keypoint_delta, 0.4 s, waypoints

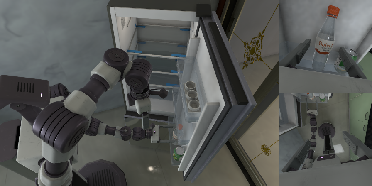R -19 635 387, 0 100 0, 27 0 -96, 104. L 166 1127 532, 100 -1 -2, -2 0 -100, 92. Camera 2048, -3 79 61, 100 4 0

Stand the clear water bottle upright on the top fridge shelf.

R499500500 L555498498500500501501501501
